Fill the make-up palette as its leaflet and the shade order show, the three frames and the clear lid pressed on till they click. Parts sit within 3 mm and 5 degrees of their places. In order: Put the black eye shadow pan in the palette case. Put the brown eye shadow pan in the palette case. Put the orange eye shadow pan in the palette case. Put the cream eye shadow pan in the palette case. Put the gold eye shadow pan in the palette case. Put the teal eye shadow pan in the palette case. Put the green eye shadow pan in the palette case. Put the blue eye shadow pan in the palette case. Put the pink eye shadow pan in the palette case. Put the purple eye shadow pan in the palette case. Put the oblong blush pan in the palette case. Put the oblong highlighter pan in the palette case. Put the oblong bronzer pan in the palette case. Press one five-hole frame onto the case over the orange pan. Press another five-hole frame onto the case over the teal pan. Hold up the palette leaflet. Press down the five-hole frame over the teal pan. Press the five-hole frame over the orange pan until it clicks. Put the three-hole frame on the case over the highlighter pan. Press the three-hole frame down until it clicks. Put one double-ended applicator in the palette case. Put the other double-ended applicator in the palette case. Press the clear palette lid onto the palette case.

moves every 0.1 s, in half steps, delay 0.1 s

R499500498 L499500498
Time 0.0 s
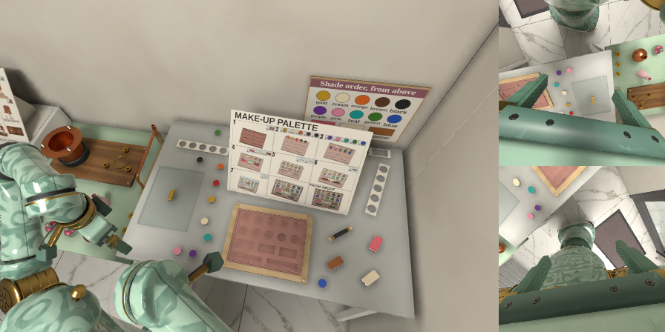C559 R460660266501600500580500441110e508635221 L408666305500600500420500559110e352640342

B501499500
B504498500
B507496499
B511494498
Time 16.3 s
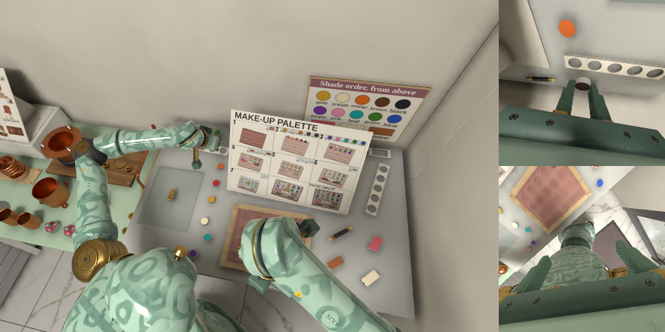C559 R500660280501600500579500438110e546635233 L454720402519585550407500536024e371675370

L506500375498494501500
L518502378498494501500
L539500385498494501500
L560500396498494501500
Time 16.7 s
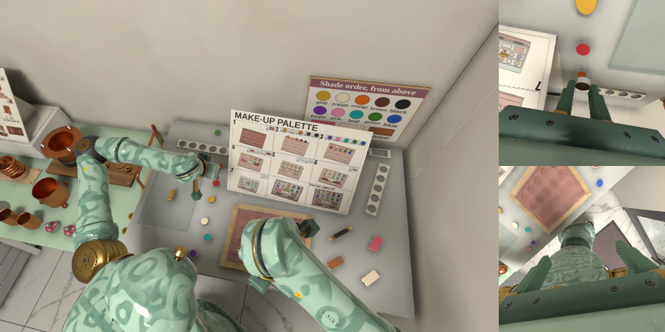C559 R500660280501600500579500438110e546635233 L457720376517585551405500532024e381671371

L580500408498494501500
L592500419497496500500
L598500424497496500500e636496479
L601498428499496498500
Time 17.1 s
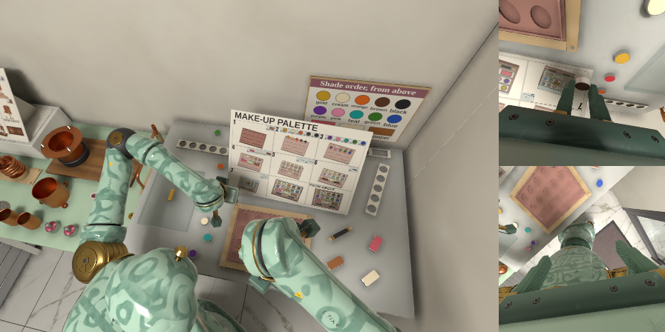C559 R500660280501600500579500438110e546635233 L472720358514585550404500528024e403666371

L602498429500496500500
L601500428500496500500e616486441
L601502430500496497500e606488434
L597508439500496497500e593502434
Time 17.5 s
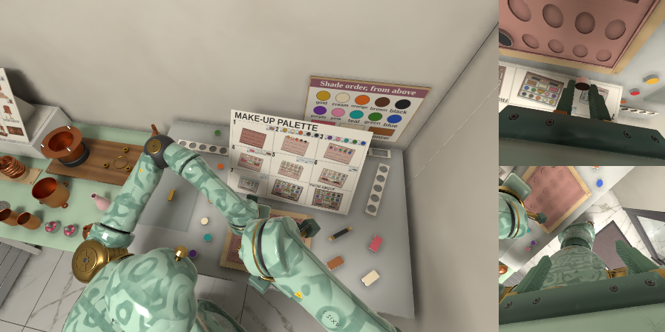C559 R500660280501600500579500438110e546635233 L497720341511585551403499523024e437664357

L580522459500496497500
L561534480
L536534497499498498500
L516526508
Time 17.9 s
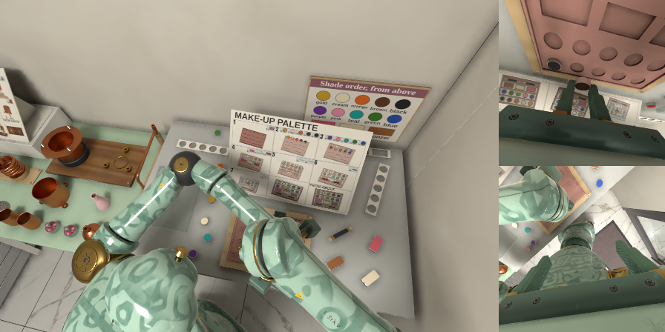C559 R500660280501600500579500438110e546635233 L513726333510585551402499520024e449668348

L505514509
hold
hold
hold
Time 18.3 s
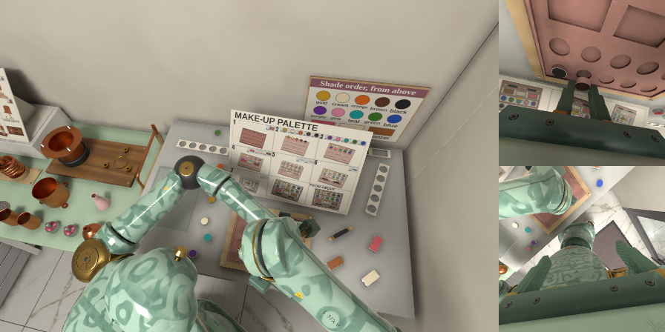C559 R500660280501600500579500438110e546635233 L514729334510585551402500520024e449670348

L500504500
L500510500
L499514498e503500498
L499514498e502494496
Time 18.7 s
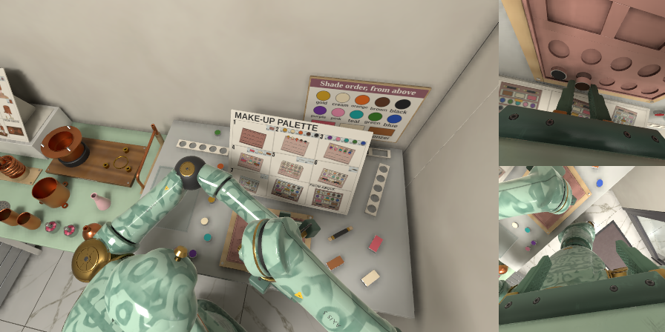C559 R500660280501600500579500438110e546635233 L514731334510585551402500520024e449670348

L500510500
L499506498
L499506498
L500504500500500500510
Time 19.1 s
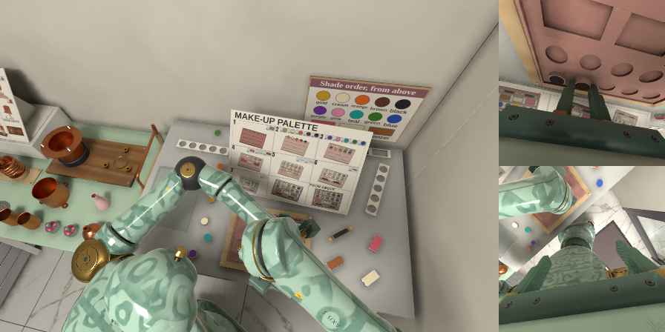C559 R500660280501600500579500438110e546635233 L514732334511585551402500520024e450670348

L499504498500500500506
hold
hold
hold
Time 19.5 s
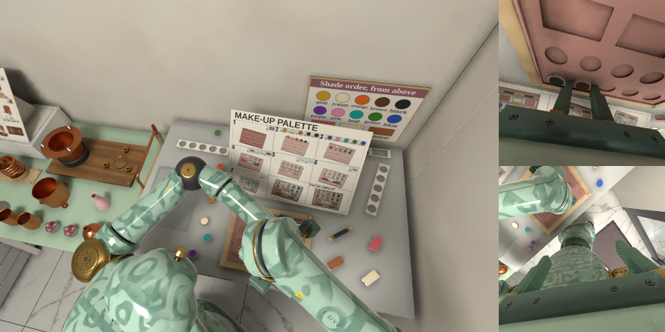C559 R500660280501600500579500438110e546635233 L514733334511585551402500520030e450671348

hold
L499498498
L496484495498498501500
L492466493496496501500
L469450494491490502500
L440444502486484501510
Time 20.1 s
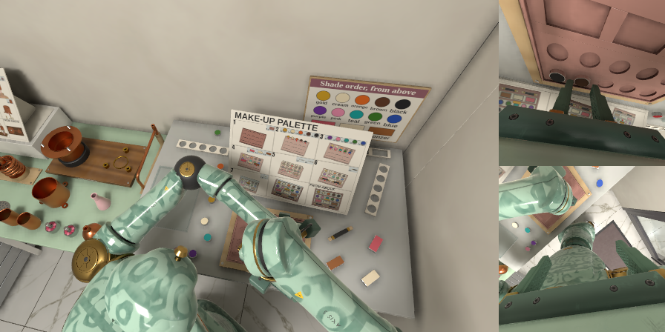C559 R500660280501600500579500438110e546635233 L513730334509586550402500519030e449668348

L417460525481482502500
L403482549480480503500e414504568
L398496561480478501500
L399500562480478501500
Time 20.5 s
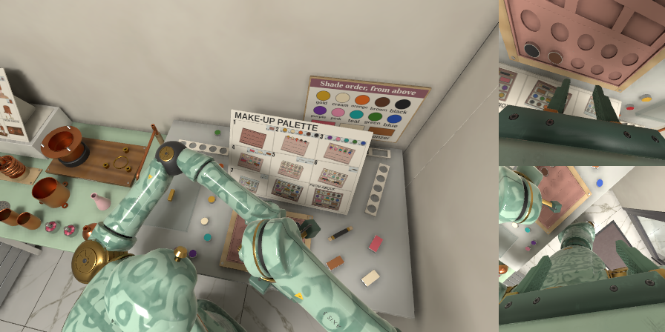C559 R500660280501600500579500438110e546635233 L497721338503592540400500506040e435664358

L400500561480478501500
L402502563480478501500
L403502564480478501500
L404502566479478499500
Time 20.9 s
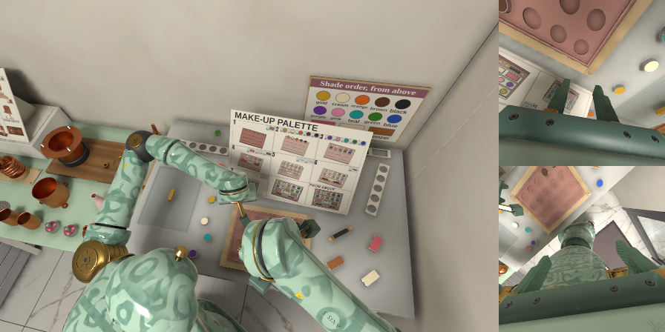C559 R500660280501600501579500438110e546635233 L473722354498597523401501488040e404669371

L409502572480478498500e385526510
L420500579480478498500e399528501
L443500592482478497500
L464502603481480495500
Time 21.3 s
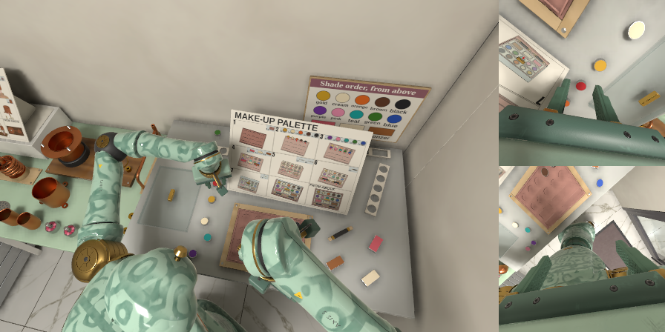C559 R500660280501600500579500438110e546635233 L457722368498600510403501474040e386673372

L490502603482480494500
L510502597485480494500
L528514567488484494500
L535528538491486495500
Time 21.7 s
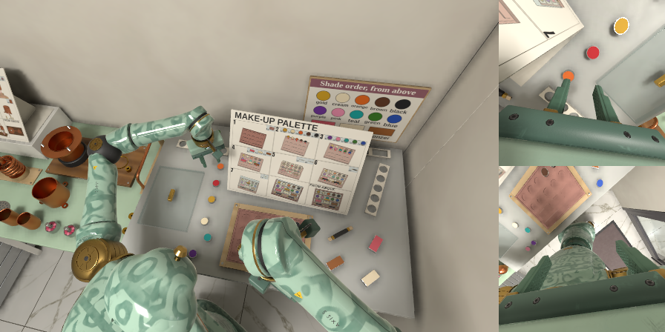C559 R500660280501600500579500438110e546635233 L454722390502600495409500460040e382676372

L527532514495490497500
L512526503498494497500
L502514499
hold
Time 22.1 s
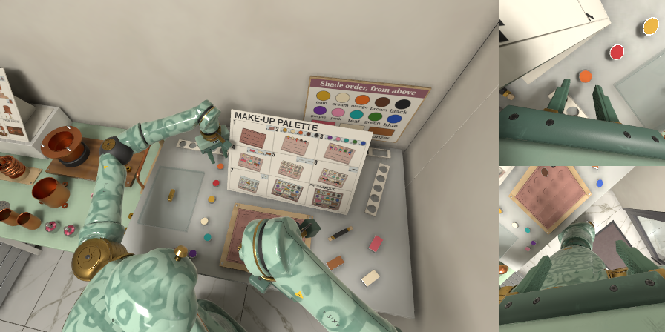C559 R500660280501600500579500438110e546635233 L459728395505599489412500453040e388679373

hold
hold
hold
L501506492
L500514484
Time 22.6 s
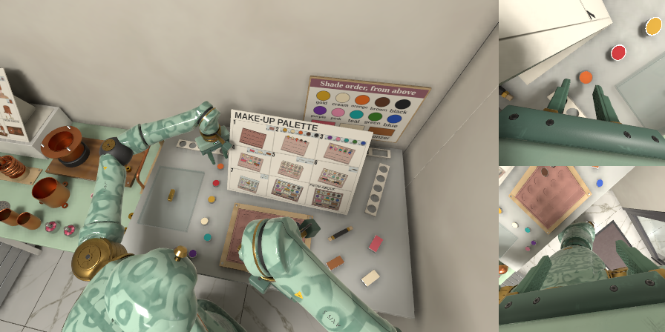C559 R500660280501600500579500438110e546635233 L459729395506599490412500452040e388680373

L499524483
L500530487
L501526492
L499518496
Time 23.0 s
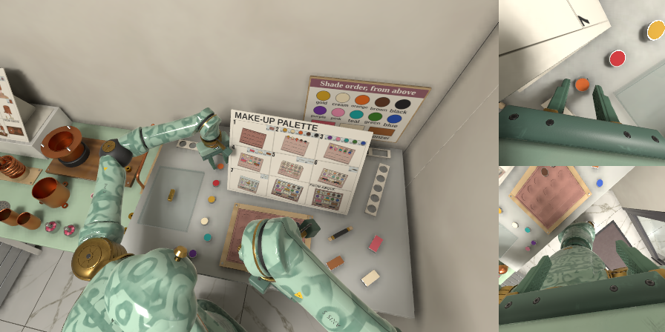C559 R500660280501600500579500438110e546635233 L459734392506599490412500452040e387683373

L500508497
L499502498500500500477
hold
hold
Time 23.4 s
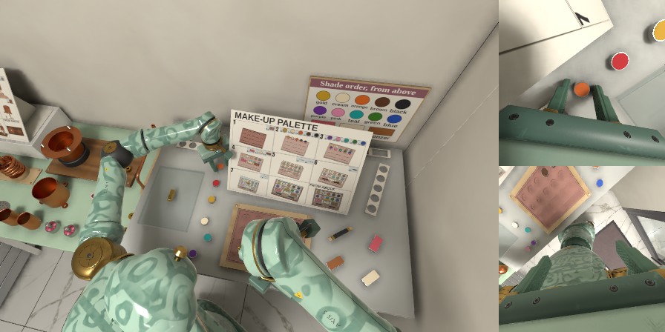C559 R500660280501600500579500438110e546635233 L459736392506599490412500452025e386684373

hold
L500496500
L500482500
L498464497500500500490
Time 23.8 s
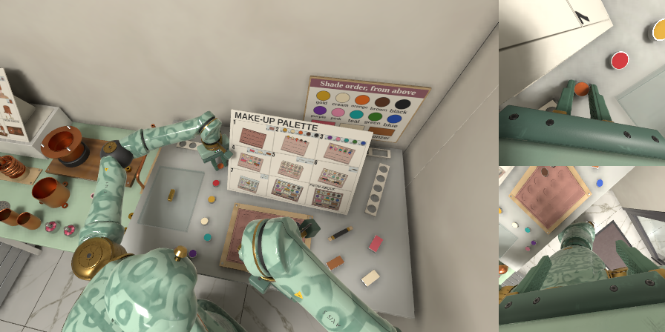C559 R500660280501600500579500438110e546635233 L459735392506599490412500452024e386683373

L487438493500502500500
L475426484500506500500
L469448448500506500500
L472480410498506501500
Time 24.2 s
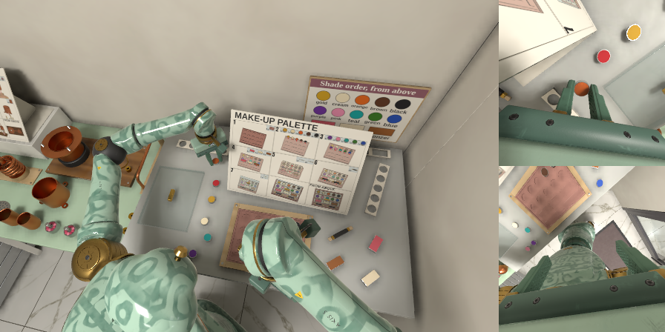C559 R500660280501600500579500438110e546635233 L456723389506599490411501455024e384678373

L497496393498508501500
L529500395498508501500
L559500404498506501500
L579500417497506500500
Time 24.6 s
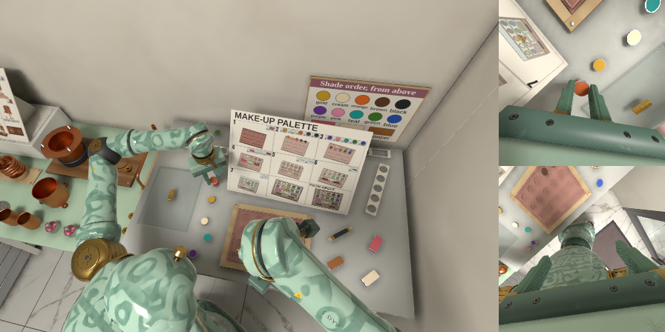C559 R500660280501600500579500438110e546635233 L458722367505599490409500459024e381678372

L591500428497508500500
L597500436499508498500
L600500439500506497500
L601500440500506497500
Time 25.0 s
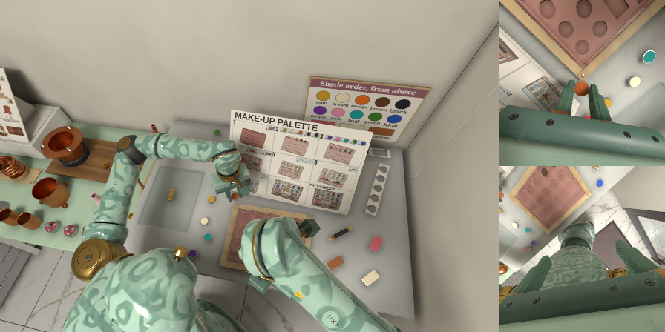C559 R500660280501600500579500438110e546635233 L477722352503599489407499464024e401678373

L598502440502506499500
L590508443502506499500
L575518453500506497500
L555528464e555524476
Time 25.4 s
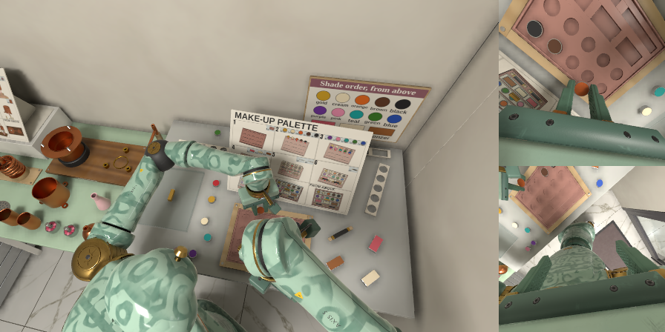C559 R500660280501600500579500438110e546635233 L499724338503599489405499469024e428677366

L531528478499502498500e533526487
L514524489499502498500
hold
L500504497
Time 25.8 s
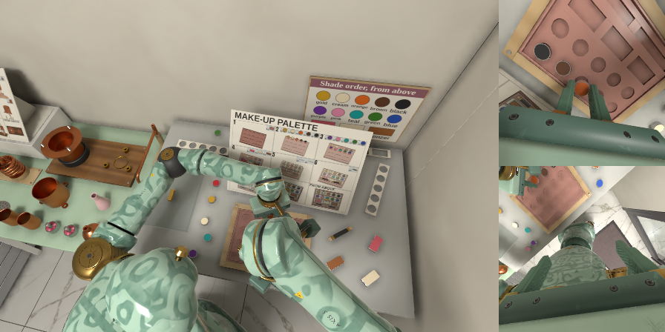C559 R500660280501600500579500438110e546635233 L503729335503599488404500470024e432681364

hold
hold
L500504500
L502510499
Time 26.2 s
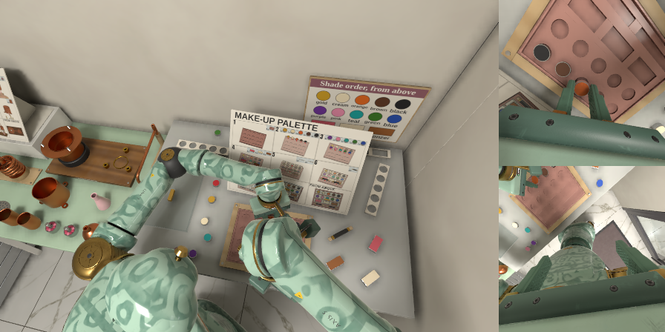C559 R500660280501600500579500438110e546635233 L504730335504599488404500470024e432682364

L500514497
L499514498
L497512500
L498510501
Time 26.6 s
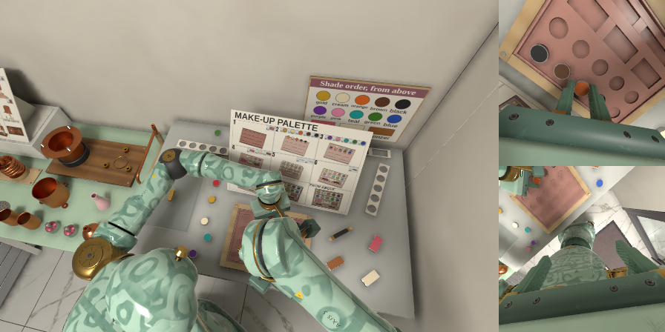C559 R500660280501600500579500438110e546635233 L504733335503599488404500470024e432683364

L500506500
L500502500500500500510
L499500498500500500505
hold
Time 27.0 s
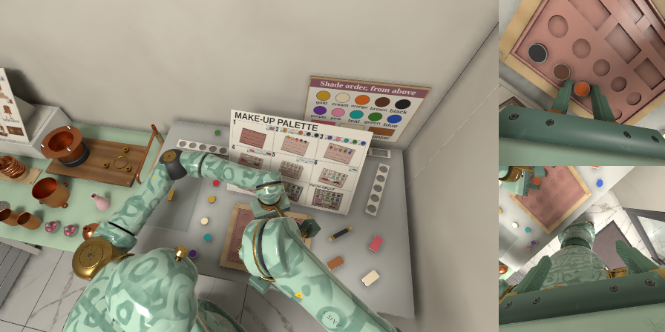C559 R500660280501600500579500438110e546635233 L504734335504599488404500470034e432684364

hold
L500496500
L498482501500502500500
L491466502503504500500
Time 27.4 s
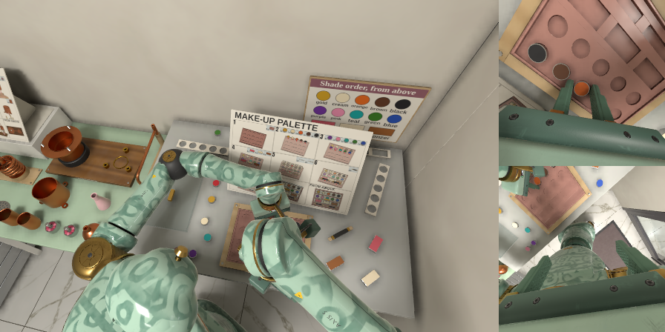C559 R500660280501600500579500438110e546635233 L504733335503599488404500471029e432684364

L463452504504510502500
L429448508504518502511
L402464509506522501500
L387484506506522501500
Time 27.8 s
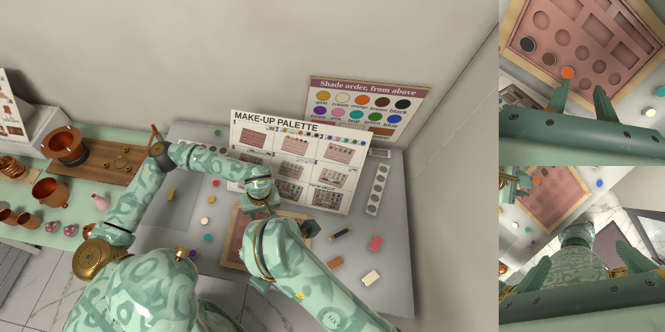C559 R500660280501600500579500438110e546635233 L490723337502600492402501482040e421676368

L381494505507524502500
L381498505507524502500e399498521
L383502504505522503500e402504514
L386506504505522503500
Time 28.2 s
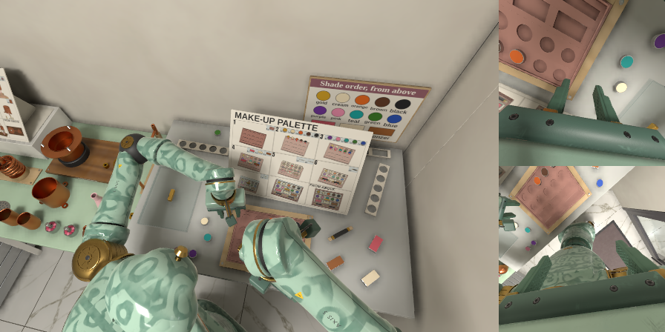C559 R500660280501600500579500438110e546635233 L465723338501600497400501499040e399676373

L406514503504518502500
L430522502504514502500
L457524501502510503500
L479522499501506502500
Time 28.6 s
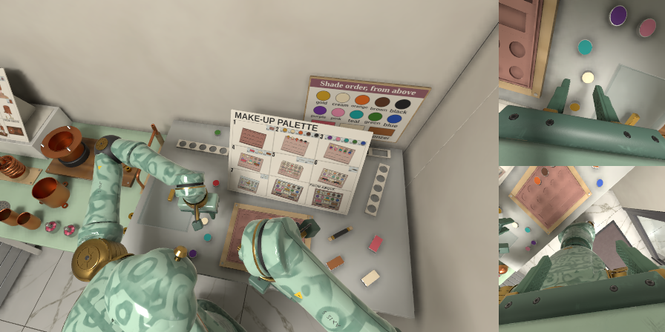C559 R500660280501600500579500438110e546635233 L449727339500600500401500511040e384677373

L492514499
L497504500500502500500
hold
hold
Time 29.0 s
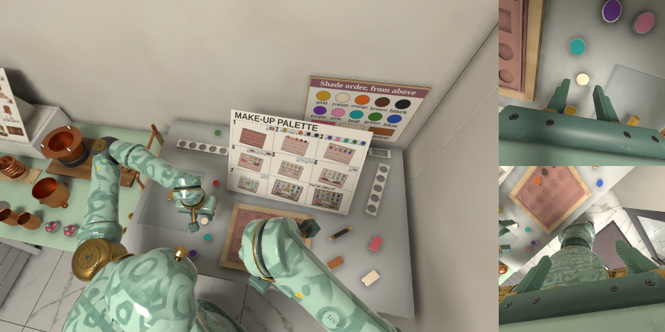C559 R500660280501600500579500438110e546635233 L448729339500600500401500513040e383678373

L499516496
L498532494
L498534497
L499528498
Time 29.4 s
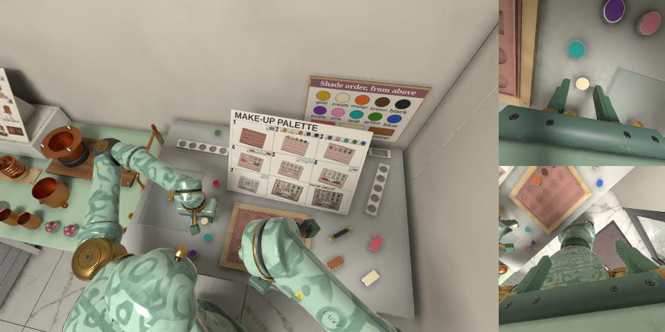C559 R500660280501600500579500438110e546635233 L448734339500600500401500512040e383681373

L499516498
hold
hold
L499498498500500500476
hold
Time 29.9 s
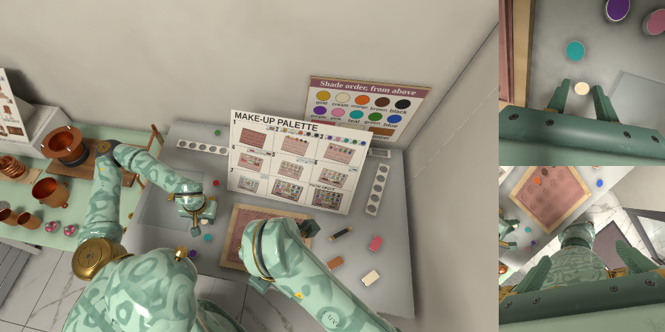C559 R500660280501600500579500438110e546635233 L448736338500600500401500512040e383682373

hold
L500500500
L500498500
L500486500
L504468499
